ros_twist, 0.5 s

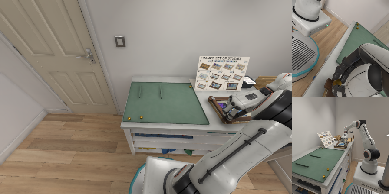R 446 -326 77, -2 0 -100, -14 99 0, 12, tips 21 49 177, 34 81 178, 9 83 178, -14 61 80, -31 59 72. Base. Camera 21 167 609, 70 10 -71, 15 -99 0

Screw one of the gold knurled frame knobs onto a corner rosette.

twist: {linear: {x: 0.000, y: 0.001, z: 0.010}, angular: {x: 0.00, y: 0.00, z: 0.00}}
gripper: {position: 0.000}
thumb: {thumb_x: 0.000, thumb_y: -0.009, thumb_z: 0.003}
index: {index_x: 0.000, index_y: 0.004, index_z: 0.001}
middle: {middle_x: 0.001, middle_y: 0.003, middle_z: 0.001}
ring: {ring_x: 0.000, ring_y: 0.000, ring_z: 0.000}
little: {little_x: 0.000, little_y: 0.000, little_z: 0.000}
cmd_vel: {linear: {x: 0.000, y: 0.000}, angular: {z: 0.000}}
